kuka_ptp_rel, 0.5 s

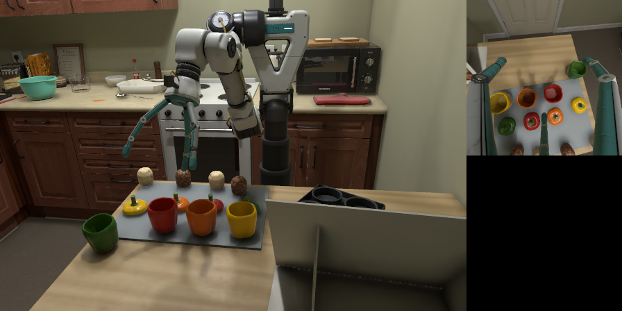R joints 39 -13 6 107 -28 -109 117, 645 -294 216, 51 -21 -83, -65 -73 -21, 175, tips 0 -96 200, 83 48 200, -83 48 200. Torso joints 454. Base. Camera 1356 -89 544, -91 -7 -40, -5 100 -4

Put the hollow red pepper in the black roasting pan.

PTP_REL {A1 0.81, A2 -1.56, A3 7.91, A4 -1.72, A5 -2.20, A6 -0.98, A7 -1.35}
